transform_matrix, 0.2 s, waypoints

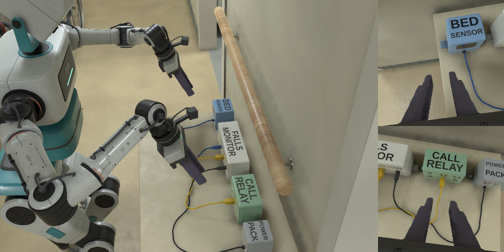R 527 -317 169, 44 2 -90, 5 -100 0, 32. L 526 172 121, 42 2 -91, 4 -100 0, 32. Base. Camera 487 -1132 1026, 2 77 -64, 100 -6 -4
right matrix: 0.897 0.050 0.440 0.527 0.046 -0.999 0.019 -0.317 0.441 0.003 -0.898 0.169; gripper: 0.032
left matrix: 0.906 0.042 0.421 0.526 0.038 -0.999 0.018 0.172 0.421 0.000 -0.907 0.121; gripper: 0.032
base: 0.000 0.000 0.000

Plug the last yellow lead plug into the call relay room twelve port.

right matrix: 0.898 0.050 0.437 0.527 0.046 -0.999 0.019 -0.317 0.438 0.003 -0.899 0.171
